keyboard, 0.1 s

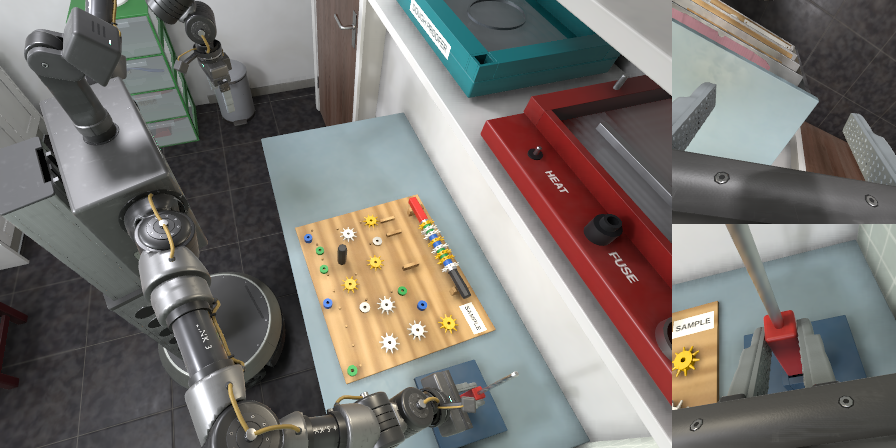R 307 872 132, 82 53 23, 27 0 -96, 23. L -321 683 887, 0 100 0, -54 0 84, 110. Base. Camera 1017, 1 83 55, 100 -1 0

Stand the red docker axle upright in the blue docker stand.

R> a1 f1 x23
